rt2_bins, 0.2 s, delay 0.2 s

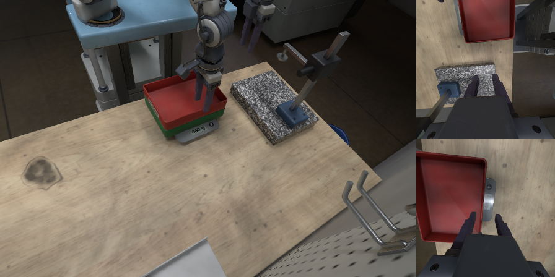R 621 -14 156, 0 0 -100, 100 2 0, 40. L 544 180 262, 0 0 -100, -100 -1 0, 28. Camera 1009 -307 684, -41 38 -83, 50 85 14

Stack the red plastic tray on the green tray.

0 134 128 133 128 128 128 126 128 128 128 128 128 128 164
